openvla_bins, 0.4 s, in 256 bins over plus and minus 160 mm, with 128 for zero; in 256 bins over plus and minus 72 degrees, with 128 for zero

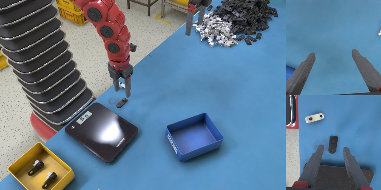R -77 -15 940, 0 66 75, 82 43 -38, 42. L 194 -259 936, 0 66 75, 61 -60 52, 80. Camera 762, -1 -66 -75

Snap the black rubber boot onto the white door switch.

130 127 130 129 129 129 134 128 128 128 128 128 128 255
